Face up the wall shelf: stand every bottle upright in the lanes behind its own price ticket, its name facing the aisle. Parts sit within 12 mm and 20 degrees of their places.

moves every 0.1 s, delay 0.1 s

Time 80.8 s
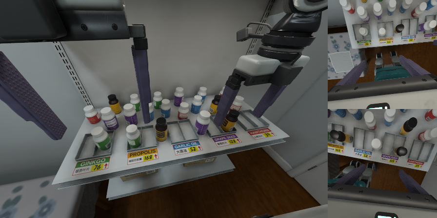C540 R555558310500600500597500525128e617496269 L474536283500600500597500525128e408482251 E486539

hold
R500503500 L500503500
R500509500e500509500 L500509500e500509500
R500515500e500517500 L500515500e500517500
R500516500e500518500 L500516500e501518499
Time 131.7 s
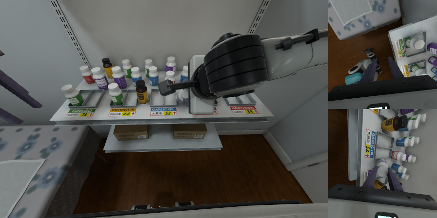C548 R520568330498573568499432573037e596512294 L408558298512599498515500599044e365518238 E497548

hold
R501499491500500499500
R501499491501500499500
hold
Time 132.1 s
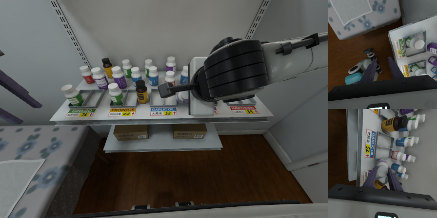C548 R520568330498572569499431572037e595512294 L408558298512599498515500599044e365518238 E497548

hold
R501499491501500499500
hold
hold
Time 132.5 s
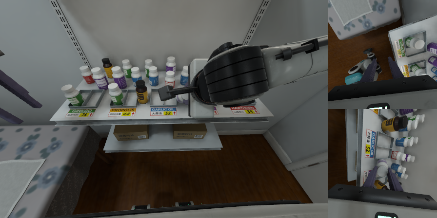C548 R520568329498571570499430571037e595512294 L408558298512599498515500599044e365518238 E497548

R501499491501500499500
hold
hold
R501498491500500500500
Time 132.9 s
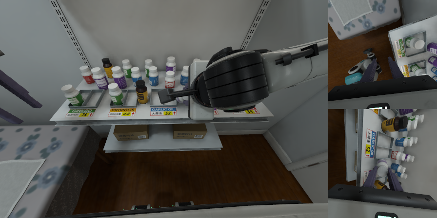C548 R520568329498570571499429570037e595512295 L408558298512599498515500599044e365518238 E497548

R501499491501500500500
hold
hold
R501498491500500499500
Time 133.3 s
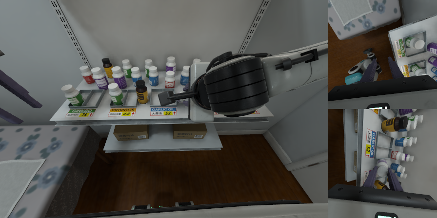C548 R520568329498569572499428569037e595513295 L408558298512599498515500599044e365518238 E497548

R501498491501500499500
hold
R501498491
R501498491501500499500
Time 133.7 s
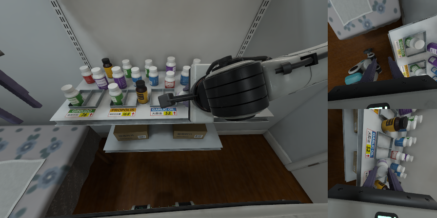C548 R520568328498568573499427568037e594513295 L408558298512599498515500599044e365518238 E497548

hold
R501498491
R501498491501500500500
Re497494499
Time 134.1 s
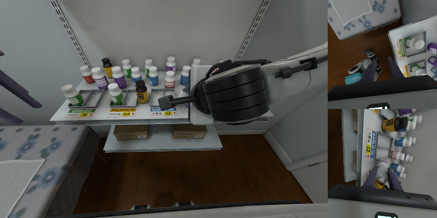C548 R520569328498567574499426567037e594513295 L408558298512599498515500599044e365518238 E497548

R501498491
R501498491501500499500
hold
hold
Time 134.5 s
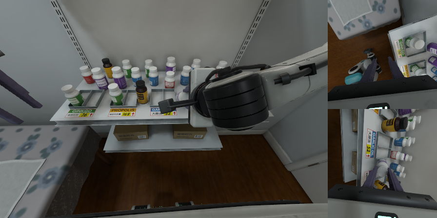C548 R520569328498565576499424565037e593512295 L408558298512599498515500599044e365518238 E497548

hold
R501495494498500499500
R502493497497500499500
R502492499495500499500
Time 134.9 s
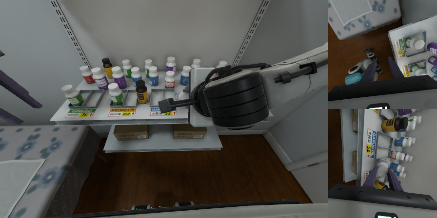C548 R520569328498567574499426567037e594512295 L408558298512599498515500599044e365518238 E497548

R502491500494500499500
R502490502492500499500
R502488503489500499500
R502488505488501499500
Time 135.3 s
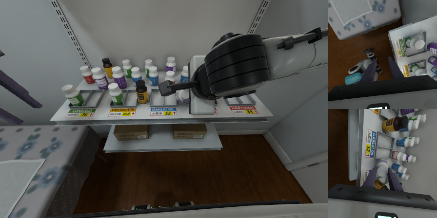C548 R520567330498577563498437577038e596511294 L408558298512599498515500599044e365518238 E497548

R502488505489501500500
R501488506489501500500
R501488507488501500500
R501489507489501500500
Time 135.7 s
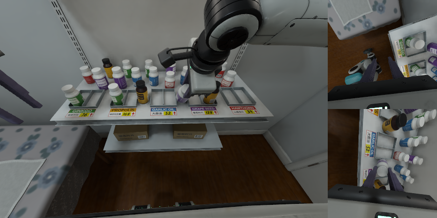C548 R520565334498589546497454589038e596511294 L408558298512599498515500599044e365518238 E497548

R501489508489501500500
R501489508489501500500
R501489509489501500500
R501486509489501500500
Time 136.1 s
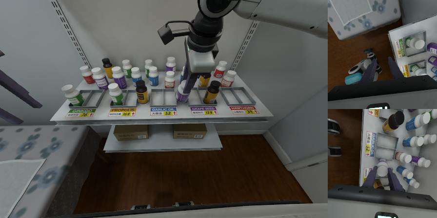C548 R520563338499596528497471596039e591512296 L408558298512599498515500599044e365518238 E497548

R501486510488501500500
R501486510489501499500
R502487510490501500500
R502487510492501500500
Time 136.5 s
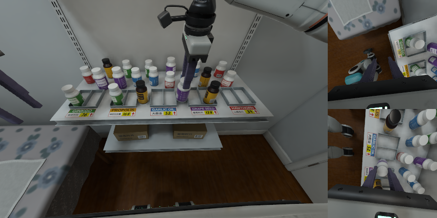C548 R520562342499600509497490599039e584513300 L408558298512599498515500599044e365518238 E497548

R502488508493501500500
R502488506e490494501
R502488504500501500500e495493499
Re498495499
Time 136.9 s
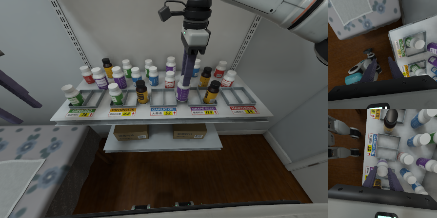C548 R520562344499600500497500600039e580513301 L408558298512599498515500599044e365518238 E497548

hold
hold
R503489501502501501500
R504490500502501502500
R505490500502501504500
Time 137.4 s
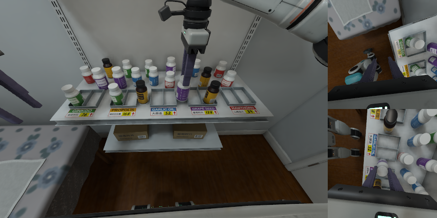C548 R520562343499600500497500600039e581513301 L408558298512599498515500599044e366518238 E497548

R506490500502501504500
R507490500501501503500
R507490500501501502500
hold
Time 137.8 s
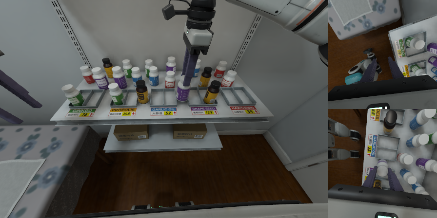C548 R520562343495600501497499600039e584514300 L408558298512599498515500599044e366518238 E497548

R503494500
R499500501500500500490
R499504500500500500490
R500504499500500500490
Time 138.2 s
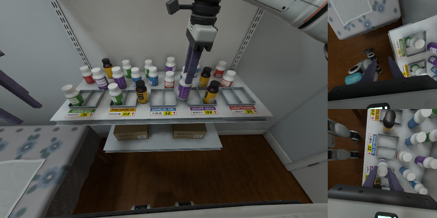C548 R522560344494600502498498600038e584513300 L408558298512599498515500599044e365518238 E497548

hold
R500499500500500501500
hold
hold
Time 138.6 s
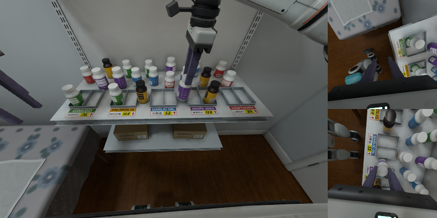C548 R522561344493600502498498600038e585514300 L408558298512599498515500599044e365518238 E497548

hold
hold
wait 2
R501500500500500501500
hold
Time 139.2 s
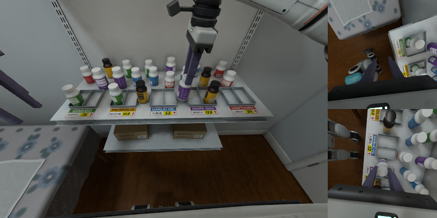C548 R522561344492600502498498600039e586514300 L408558298512599498515500599044e365518238 E497548

R500499500
hold
hold
R502497500500500501500
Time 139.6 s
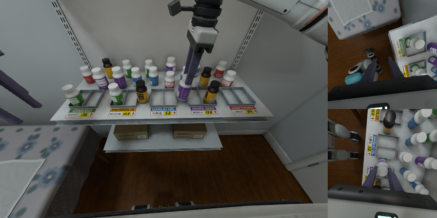C548 R522561344492600502498498600039e586514300 L408558298512599498515500599044e365518238 E497548

R503495500500500503500e506497497
R503496500500500504500
R503499500500500503500
R503500500500500503500
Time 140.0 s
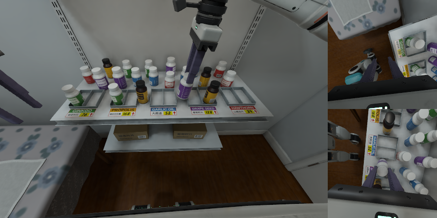C548 R523559344488599502498498600039e589514299 L408558298512599498515500599044e365518238 E497548

R502500500500500503500
R502500500500500503500
hold
hold
